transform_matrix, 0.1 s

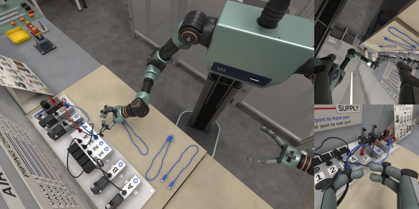R 444 -538 975, 35 -79 -51, -86 -48 15, 10, tips 0 -14 129, 12 13 130, -12 13 131. L 301 188 1057, -23 -91 -35, 93 -10 -36, 126, tips 0 75 145, 12 -74 147, -12 -74 147. Base. Camera 694 -143 1780, -48 -18 -86, -39 92 2
right matrix: 0.361 -0.865 0.349 0.444 -0.386 -0.479 -0.788 -0.538 0.849 0.150 -0.507 0.975; gripper: 0.010; thumb: 0.000 -0.014 0.129; index: 0.012 0.013 0.130; middle: -0.012 0.013 0.131
left matrix: -0.296 0.926 -0.232 0.301 0.405 -0.098 -0.909 0.188 -0.865 -0.363 -0.346 1.057; gripper: 0.126; thumb: 0.000 0.075 0.145; index: 0.012 -0.074 0.147; middle: -0.012 -0.074 0.147
base: 0.000 0.000 0.000

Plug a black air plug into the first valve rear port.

right matrix: 0.353 -0.896 0.271 0.423 -0.399 -0.406 -0.822 -0.535 0.846 0.182 -0.501 0.974; gripper: 0.011; middle: -0.012 0.012 0.130
left matrix: -0.295 0.927 -0.231 0.301 0.404 -0.098 -0.909 0.188 -0.866 -0.361 -0.346 1.058
